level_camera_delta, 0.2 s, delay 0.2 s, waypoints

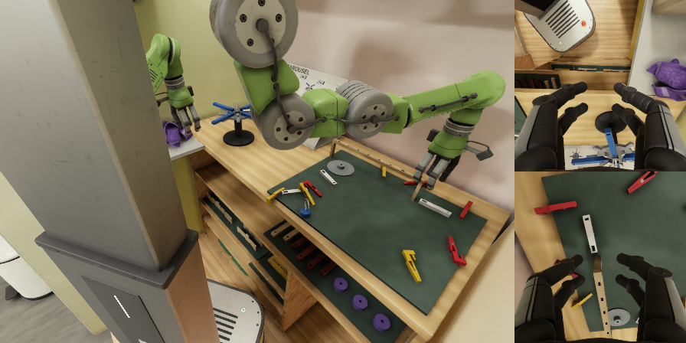R 503 447 571, -1 100 -1, -84 -2 -55, 48, tips 18 -32 147, 18 32 147, -18 32 146, -18 -33 147. L -244 402 806, 9 99 7, -62 0 79, 38, tips 18 27 147, 18 -27 147, -18 -27 147, -18 27 147. Base. Camera 558, 0 60 80, 100 0 0

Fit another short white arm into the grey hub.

R545554469501481498499t500500500i500500500m500500500r500501500 L499500500t500500500i500500500m500500500r500500500 B500500500
